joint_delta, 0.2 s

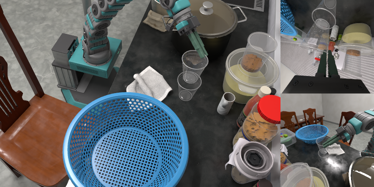R joints 48 8 -10 6 11 24 -2, 662 -346 1023, 67 -52 -53, 51 84 -18, 4. Torso joints 199. Camera 633 -1111 1778, -15 56 -81, 96 29 2

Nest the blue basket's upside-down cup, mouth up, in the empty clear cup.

R494491497519505483491502
